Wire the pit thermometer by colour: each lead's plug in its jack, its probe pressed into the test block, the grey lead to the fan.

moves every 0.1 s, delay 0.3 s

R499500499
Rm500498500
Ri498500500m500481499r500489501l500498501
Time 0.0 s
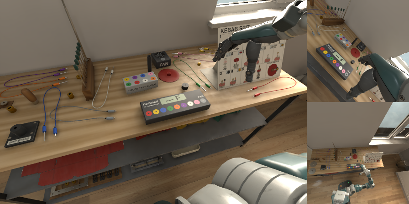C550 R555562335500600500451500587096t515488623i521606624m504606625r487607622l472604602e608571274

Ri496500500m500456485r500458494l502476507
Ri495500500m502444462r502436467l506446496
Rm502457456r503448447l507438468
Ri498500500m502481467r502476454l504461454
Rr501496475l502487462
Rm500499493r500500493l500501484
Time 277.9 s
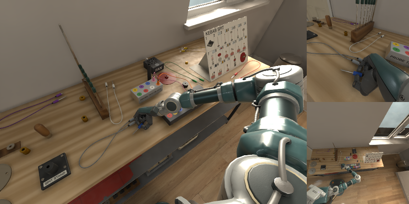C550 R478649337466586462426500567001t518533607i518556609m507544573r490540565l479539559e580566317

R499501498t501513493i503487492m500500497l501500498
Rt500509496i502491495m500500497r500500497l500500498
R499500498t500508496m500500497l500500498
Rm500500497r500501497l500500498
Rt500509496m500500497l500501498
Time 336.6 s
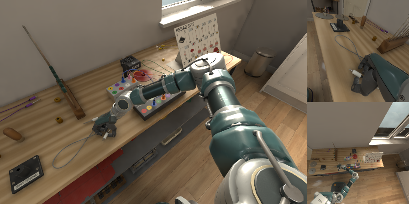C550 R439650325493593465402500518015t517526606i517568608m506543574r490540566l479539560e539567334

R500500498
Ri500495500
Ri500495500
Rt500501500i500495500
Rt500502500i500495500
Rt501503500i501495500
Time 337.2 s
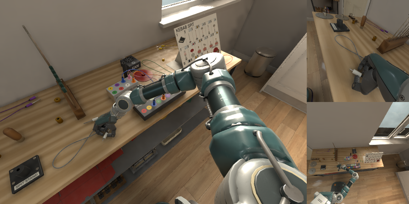C550 R439650325493593465402500518008t517530606i518563608m506543574r490540566l479539560e539567334

Rt501504500i501495500
Rt500501499i500498498
R500501498t500507496i501493495m500500498r500500498l500500498
Rt501513493i502488492m500500497r500500497
Rm500500497l501500497
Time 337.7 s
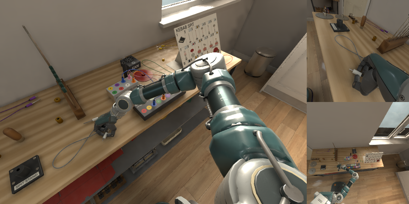C550 R439650325493593465402500518003t518533607i519557608m506543574r490540566l479539560e539567334

Rt502513493i501488493m500500497r500500497l501501497
R499500499m500500497r500500497
Ri497489493m500500497l500500498
Rt504512493m500500497r500500497l500500498
hold
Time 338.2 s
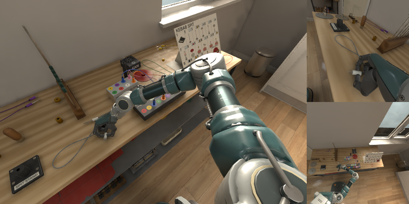C550 R439650325493593465402500518000t516535605i524555607m506543571r490540563l479539557e539567334

Rt503510494i501490494m500500497r500501497l500501498
Rt502505497i501494497m500500497r500501497l500501498
Rt502504498i501495498l500501498
R500497499t501504498m500501498r500501498
R500494499501500500500l500501499
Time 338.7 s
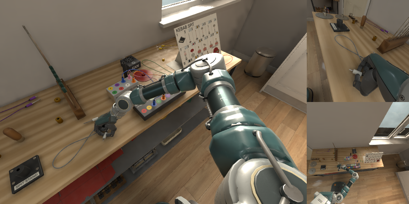C550 R439650325493593465402500518000t518535605i519556607m506544566r490540559l479540554e539567334

R500488500502500500500r499501499
R501481502503500499500
R502473507503500499500
R503466509504499500500
R504459513506499500500e510474500
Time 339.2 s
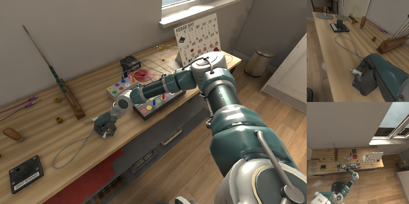C550 R439647326493594466402500518001t518534606i519557608m506545563r490542556l478542551e540564334

R506453515508499499500
R506454517507500499500i501493496r500501500
R507463515506500499500i501494497
R507470514505500499500
R507473513506500499500e508485497
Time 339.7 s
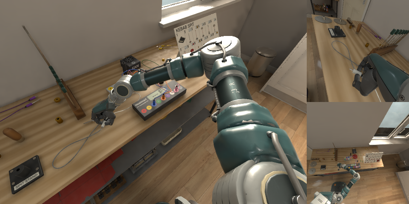C550 R441631332495596474401499517001t518534606i519557608m506545563r490542556l478542551e544553334

R507474513506500499500e510483496
R508474514506501499500
R509475514505501499500
R510475515506501499500
R510475515506500499500
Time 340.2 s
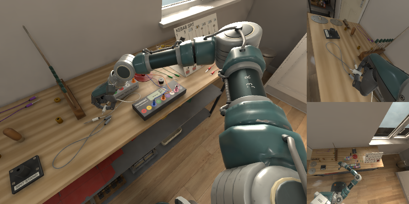C550 R445615340496599484401499517001t518534606i518557608m506545563r490543556l478542551e550545332

R511476516506500499500
R511477516506501499500
R512478517506501499500
R512478517507501499500
R514480517507502498500e509491495
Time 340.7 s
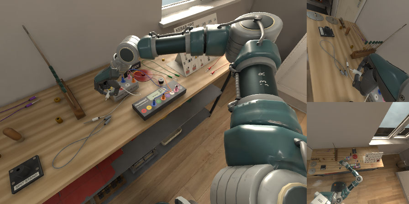C550 R451603349497600494402499518001t518534606i518557608m506545563r490543556l478542551e555540330

R514481517507502498500e510490494
R515482517507502498500
R519480522508502498500
R527477529511503498500
R534477535513505497500
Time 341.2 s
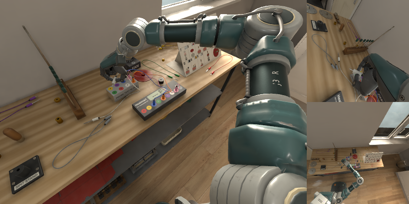C550 R458593358500600505402499520001t518534606i518557608m506545563r490543556l478542551e560536327

R540480537514506496500e521498489
R542486535514507496500e522499488
R543494533515508495500e522502488
R544503528515509494500t499505497i501493496
R544511524515510494500t499504498i501494497
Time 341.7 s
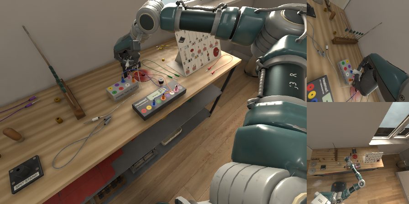C550 R472582374505597524404499527001t518534606i518557608m506545563r490543556l478542551e568534323

R544519518515512493500
R544527513515513492500
R542533507514515491500t501505497i502493496
R540539503514516490500t500504498i501494497
R535543499514516490500t501505497i501493496
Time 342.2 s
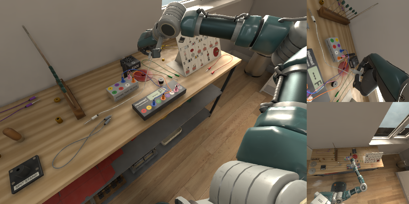C550 R498585390522586547410499544001t517534606i518557608m506545563r490543556l478542551e581540315

R531545496513515490500t501504498i501494497
R527544495511514491500
R523542496508513492500t501505497i502493496
R518539497506510494500i501493496
R513535498505508495500e490517509
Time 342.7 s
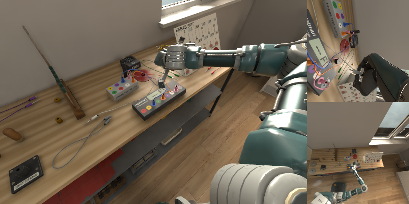C550 R515604391546570554423500564001t517534606i519557608m506545563r490543556l478542551e584547314

R510531498504506496500t500504498i500494497
R506525499
R503518500501501499500
R502514500
R501510500
